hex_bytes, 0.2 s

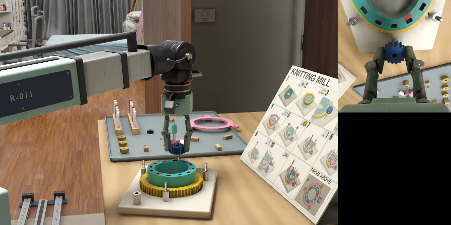R 16 387 1199, 0 100 0, -99 0 16, 36. Base. Camera 479, 0 24 97, 100 1 0

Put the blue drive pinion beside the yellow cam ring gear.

8027FF81D800800800FEB800800800
